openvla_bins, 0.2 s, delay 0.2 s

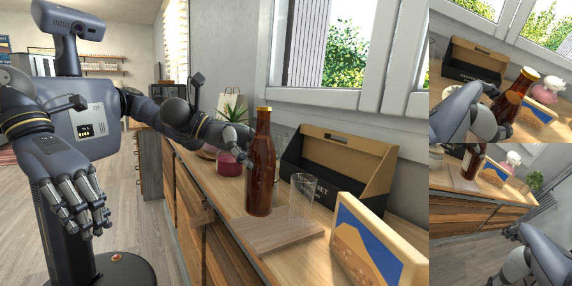R -223 115 364, -2 97 26, 91 12 -40, 96, tips 15 -12 123, 21 106 124, 4 106 125, -13 107 122, -28 104 102. L 94 36 463, 50 67 -55, -81 14 -57, 54, tips 15 -13 125, 23 -81 125, 6 -81 125, -10 -43 56, -22 -42 51. Camera 1150, 1 -97 -25

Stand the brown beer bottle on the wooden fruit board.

128 128 128 128 128 128 255 128 128 128 128 128 128 128 128 128 128 128 128 128 128 128 128 129 128 128 128 128 103 128 128 128 128 128 128 128 128 128 128 128 128 128 128 128
